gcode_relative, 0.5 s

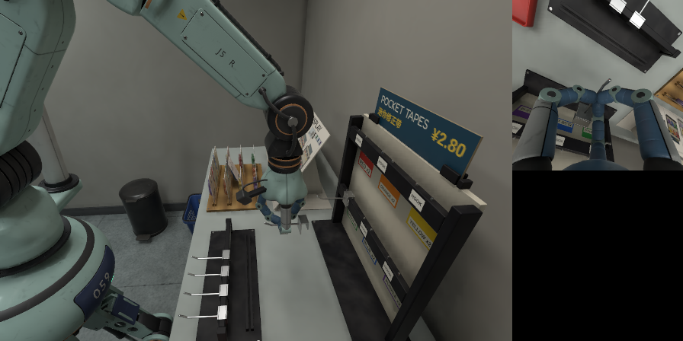R 488 14 148, 0 0 -100, 0 100 0, 0, tips 0 -9 132, 6 4 132, -6 4 132. Base. Camera 420 -374 530, 4 85 -53, 100 -6 -2

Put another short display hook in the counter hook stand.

G91 G1 X93.1 Y-7.9 Z5.3 A0.5 B0.1 C-0.4 S0.0
